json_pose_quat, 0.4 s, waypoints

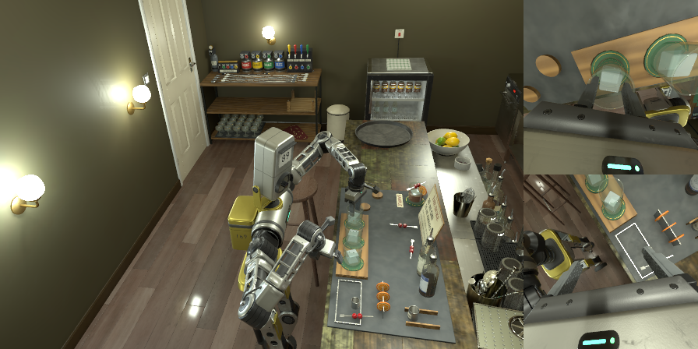R 276 -232 222, 18 46 -87, 93 -36 0, 110. L 377 191 99, 0 0 -100, -47 -88 0, 42. Base. Camera 361 -1300 1249, -22 82 -54, 98 20 -8
{"right": {"position": [0.276, -0.232, 0.222], "rotation": [0.144, -0.797, -0.546, -0.212], "gripper": 0.110}, "left": {"position": [0.377, 0.191, 0.099], "rotation": [0.001, -0.971, 0.240, 0.001], "gripper": 0.042}, "base": [0.000, 0.000, 0.000]}

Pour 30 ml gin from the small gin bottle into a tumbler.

{"left": {"position": [0.377, 0.191, 0.114], "rotation": [0.000, -0.971, 0.240, 0.002], "gripper": 0.039}}
